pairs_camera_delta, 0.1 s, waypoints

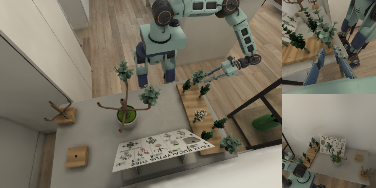R 456 -111 927, -84 38 40, -14 -85 51, 31. Base. Camera 843, -3 -51 -86

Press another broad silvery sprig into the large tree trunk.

position x=-20 y=+5 z=+9 | base forward=+0 left=+0 turn_left=+0.0
